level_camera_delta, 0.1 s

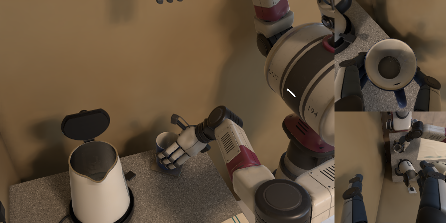R -15 276 790, 0 100 0, 34 0 -94, 126, tips 0 -75 145, 23 74 147, 0 74 147, -23 74 147. L 18 768 722, -62 74 25, 38 0 92, 71, tips 0 44 145, 23 -39 147, 0 -44 147, -23 -41 146. Camera 828, 1 64 76, 100 -2 0

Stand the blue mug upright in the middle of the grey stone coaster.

R500500500 L500501500500500500503t500502500i500498500m500497500r500498500
